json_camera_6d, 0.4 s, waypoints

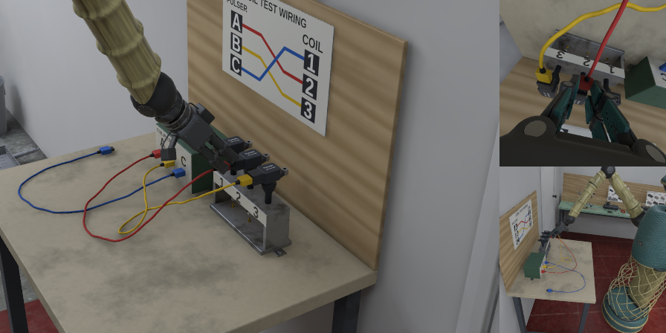R -58 -19 1585, 53 51 68, -52 -44 73, 21. Camera 961, 2 -87 -49
{"arm": {"position": [-0.058, -0.019, 1.585], "rotation": [-0.667, 0.744, -0.035, -0.525, -0.437, 0.731], "gripper": 0.021}}

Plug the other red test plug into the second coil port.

{"arm": {"position": [-0.046, -0.024, 1.591], "rotation": [-0.659, 0.751, -0.038, -0.532, -0.430, 0.729], "gripper": 0.000}}
